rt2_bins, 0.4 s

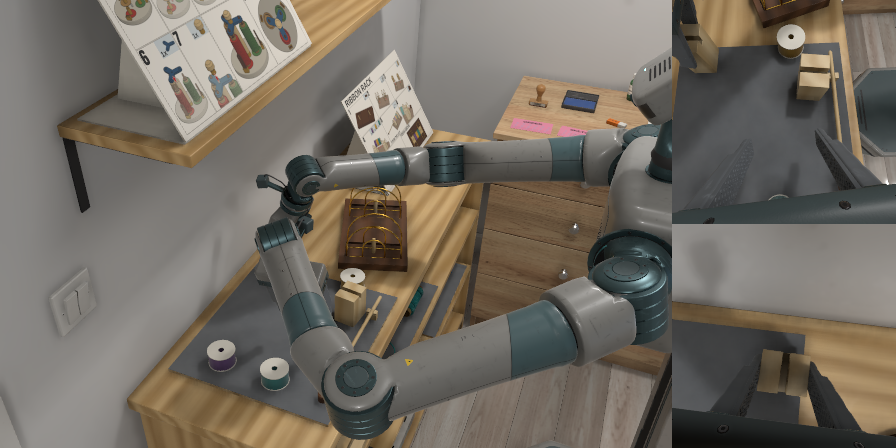R 822 2 883, 34 -1 -94, -2 -100 0, 58. L 650 187 927, 1 -38 -93, -99 -11 4, 86. Base. Camera 159 1148 1894, 33 -75 -57, -91 -40 0

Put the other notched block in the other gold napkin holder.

0 122 115 172 126 132 153 161 121 112 129 136 130 172 84 128 128 128
